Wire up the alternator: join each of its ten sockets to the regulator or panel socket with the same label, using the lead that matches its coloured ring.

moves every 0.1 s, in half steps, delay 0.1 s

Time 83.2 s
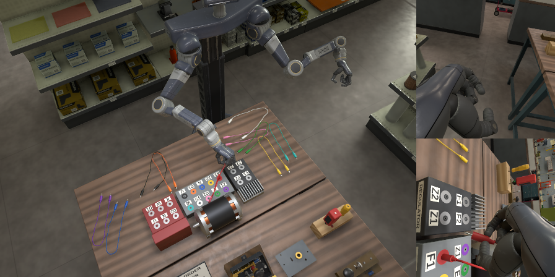C557 R506857430492583445599501486001t518535606i519557607m506545562r490543556l478541551e423826502 L662847551460573445419500559014t517474606i517432608m506456574r490460566l479461559e596825564

R604500477452480503500
R592540477454480500500
R561570485462482499500
R523582495469486498500
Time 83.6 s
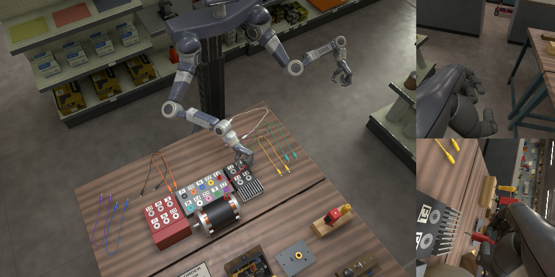C557 R528859424501559420600501502001t518535606i519557607m506545562r490543556l478541551e434832501 L662847551460573445419500559014t517474606i517432608m506456574r490460566l479461559e596825564

R502574498482492499500
R496556501
R496532501
R496512501500500500500
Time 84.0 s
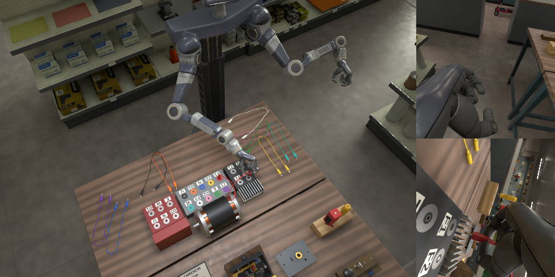C557 R530873423505550414600501507001t518535606i519557607m506545562r490543556l478541551e436839506 L662847551460573445419500559014t517474606i517432608m506456574r490460566l479461559e596825564

hold
hold
R496508503501500494500
R495516505500502488500t502517491i503484490m500500501
